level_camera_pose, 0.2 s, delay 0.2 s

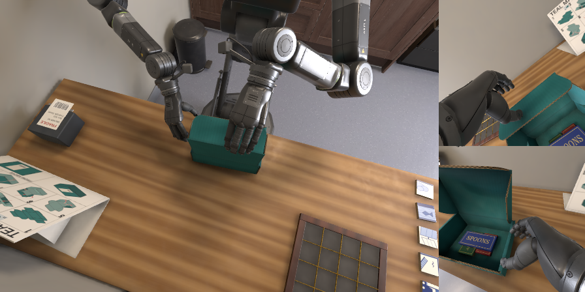R -74 678 374, 58 80 -13, -29 5 -96, 64, tips 15 7 125, 21 86 125, 4 86 125, -12 87 122, -27 89 109. L 47 507 254, -11 96 -25, 36 28 89, 56, tips 15 -12 124, 21 -82 126, 4 -83 125, -13 -83 122, -28 -85 109. Base. Camera 1590, 1 91 41, 100 -1 0
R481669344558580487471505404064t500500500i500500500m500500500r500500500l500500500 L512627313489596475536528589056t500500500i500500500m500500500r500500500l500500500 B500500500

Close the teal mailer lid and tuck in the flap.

R482672344557581485471503404049t493506500i501500501 L514631326488594469536533587057t500501500m500499500
